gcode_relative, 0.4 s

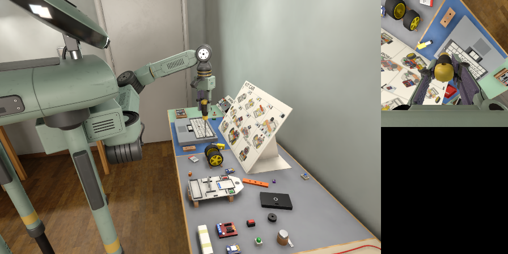R 647 135 189, 0 0 -100, -30 95 0, 31. Base. Camera 125 -665 555, 43 79 -44, 86 -50 -5

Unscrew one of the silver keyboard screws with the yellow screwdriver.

G91 G1 X2.6 Y-0.4 Z-0.1 A0.2 B-0.5 C41.7 S21.5
